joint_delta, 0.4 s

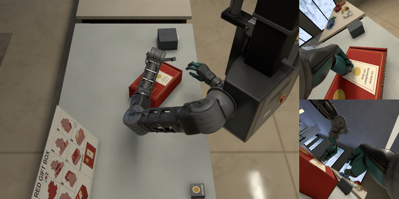R joints -4 46 -61 128 -86 -69 92, 395 -130 153, 88 -7 -46, 47 10 88, 19, tips 15 30 124, 24 64 125, 6 64 125, -10 40 66. L joints 52 21 -67 93 40 -67 31, 543 -39 111, -6 -1 -100, -82 57 4, 0, tips 13 -41 123, 22 -48 125, 3 -50 125, -13 -51 122. Torso joints 366. Base. Camera -315 910 1416, 44 -46 -77, -72 -70 1

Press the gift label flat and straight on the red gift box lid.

R497530515522515502506500t500500500i500500500m500499500r500500500 L460430471545236282883500t502498499i501498501m501501499r500500500 B500500500
